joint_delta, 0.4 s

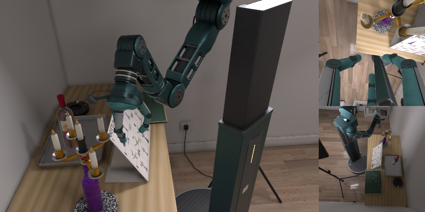R joints -95 44 107 17 -112 167, 12 483 430, 0 1 -100, 48 -87 -1, 60, tips 0 -38 153, 33 19 152, -33 19 152. Torso joints 779. Base. Camera -511 856 901, 61 -59 -52, -70 -71 -2

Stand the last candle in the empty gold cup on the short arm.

R450493496488506504501t500500500i501500500m500500500 B500500500
